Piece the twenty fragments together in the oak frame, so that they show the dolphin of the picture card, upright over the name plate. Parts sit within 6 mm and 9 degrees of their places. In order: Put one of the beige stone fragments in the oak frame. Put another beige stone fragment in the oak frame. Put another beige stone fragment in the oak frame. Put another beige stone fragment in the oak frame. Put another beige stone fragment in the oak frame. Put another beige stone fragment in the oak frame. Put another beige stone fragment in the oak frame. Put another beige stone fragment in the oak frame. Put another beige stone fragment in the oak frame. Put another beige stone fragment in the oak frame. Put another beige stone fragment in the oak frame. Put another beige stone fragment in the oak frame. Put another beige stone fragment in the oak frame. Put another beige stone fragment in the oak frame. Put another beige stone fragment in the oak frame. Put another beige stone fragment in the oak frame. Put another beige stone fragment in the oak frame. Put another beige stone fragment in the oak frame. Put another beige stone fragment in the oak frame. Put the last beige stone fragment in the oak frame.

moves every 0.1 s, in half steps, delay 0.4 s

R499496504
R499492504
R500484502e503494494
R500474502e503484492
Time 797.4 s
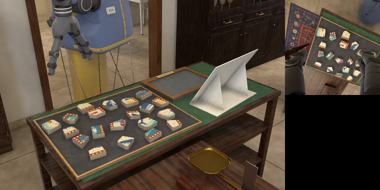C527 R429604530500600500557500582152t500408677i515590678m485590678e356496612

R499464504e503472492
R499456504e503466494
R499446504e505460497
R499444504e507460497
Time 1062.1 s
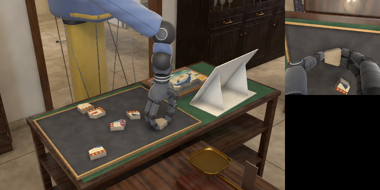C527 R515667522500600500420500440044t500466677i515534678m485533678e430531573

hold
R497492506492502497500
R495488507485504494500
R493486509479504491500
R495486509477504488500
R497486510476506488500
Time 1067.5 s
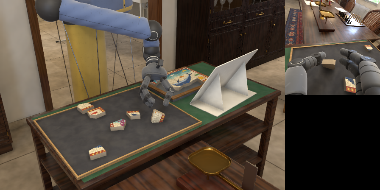C527 R512649532508560421405482476034t500471677i515528678m485528678e404558574

R506492485535508499500t500506499i500495499m500495499
R504494484535508499500t500508497i500493498m500493498
R505494483535508499500t500501500i500500501m500499500
R505494483535508499500t500503500i500498500m500498500e525482498
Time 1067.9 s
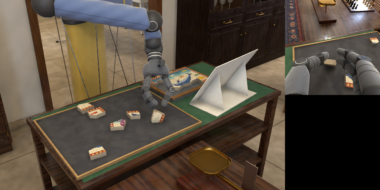C527 R513649528506578438403489477019t500479676i515521678m485520678e402554573

R505494483532508501500t500497502i500501501m500501501e535474497
R504494484530508503500t500501500i500498500m500498500e541470498
R504498486528508502500t500497501i500500501m500501501e547472499
R504500486526508502500e548478501
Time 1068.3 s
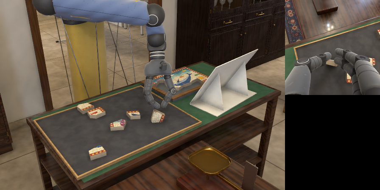C527 R514649525504592460402496481009t500484675i515517677m485516677e406551573

R502504488524508502500e548484503
R501504492522506501500e550484504
R501504494520504503500e554490506
R501504496516502502500
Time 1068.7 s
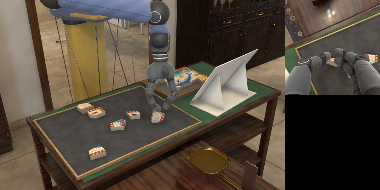C527 R515650522502598481401499486010t500483676i515516678m485516678e414545572

R500516500508500501500e538498504
R500528502e526494504
R499532504e526496502
R497534504e522500503
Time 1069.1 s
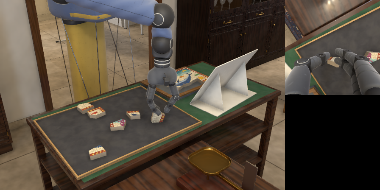C527 R516652520500600497401500490012t500482677i515517678m485517678e423542573

R499526506e514506504
R499516508
R496506514
R495500517
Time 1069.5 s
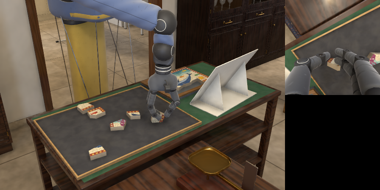C527 R516659520500600500401500490012t500482677i515517678m485517678e426540573

R497496520
R497496520
R497496520
R497496518
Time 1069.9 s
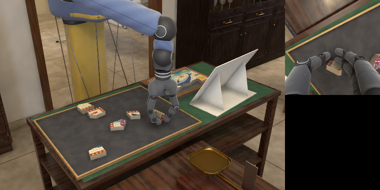C527 R515662521500600500401500490012t500482677i515517678m485517678e425541573

R497496518
R497496520
R497494520
R497488518
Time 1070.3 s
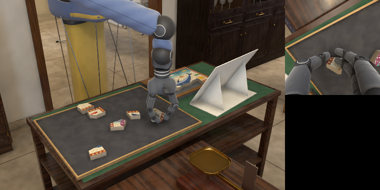C527 R515662525500600499401500490012t500482677i515517678m485517678e423541573

R498474514
R498464512e507480497
R499474508
R499488506
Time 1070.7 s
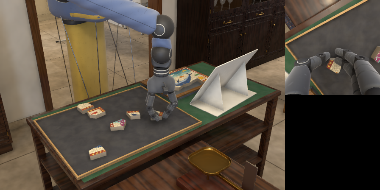C527 R515662528500600499401500490012t500482677i515517678m485517678e421540572

hold
hold
R499494504t500496500i500504500m500504500
R499488506500502500500t500488500i500512500m500512500
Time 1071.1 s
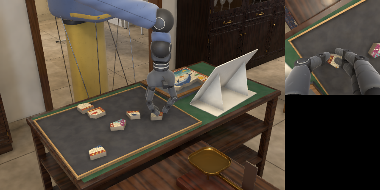C527 R514657530500600499401500490012t500482677i515517678m485517678e419537572

R496482514500506500500t500488500i500513500m500512500
R494482527500512500500m500509500e498486498
R490484551500524500500e488482496
R487484569500534500500e478490497
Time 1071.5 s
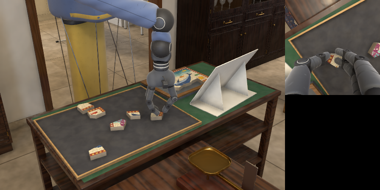C527 R514657530500600500401500490016t500480677i515518678m485518678e419536572

R486488567500530500500
R490490549500522500500
R494496525502512500500
R499496508
